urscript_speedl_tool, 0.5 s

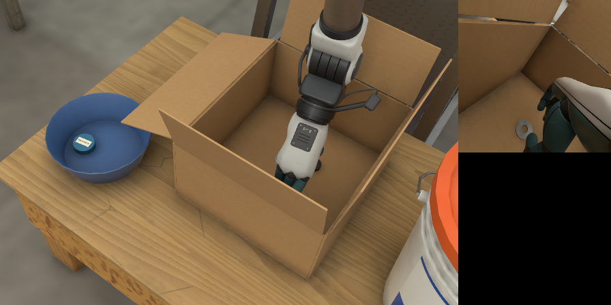R 160 790 517, 0 100 0, -43 0 -90, 26, tips 16 18 107, 16 76 107, 6 43 73, -10 40 65. Camera 1197, 4 80 60, 100 -5 0

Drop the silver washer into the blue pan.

speedl(in_tool([-0.001, 0.000, 0.067, 0.00, 0.00, 0.00]), a=5)
rq_move(181)
set_thumb([0.000, 0.000, 0.000])
set_index([0.000, 0.000, 0.000])
set_middle([0.000, 0.000, 0.000])
set_ring([0.000, 0.000, 0.002])
